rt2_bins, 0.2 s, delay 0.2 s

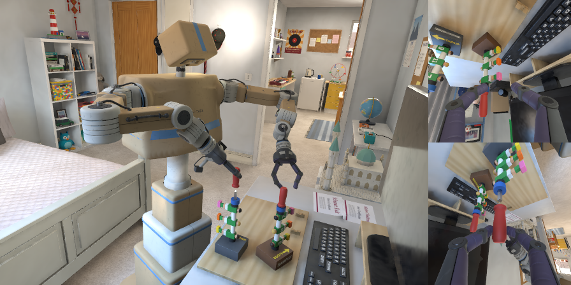R 387 -36 1062, 26 66 -70, -93 36 0, 17, tips 0 -17 145, 0 16 146. L 472 174 983, 54 -48 -70, 66 75 0, 41, tips 0 29 146, 0 -29 147. Base. Camera 939 -695 1464, -67 66 -33, 69 72 5

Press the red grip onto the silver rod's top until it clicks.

0 129 129 124 128 128 128 251 128 128 128 128 128 128 128 128 128 128 128 128 173 128 128 128 128 128 128 128 128 128
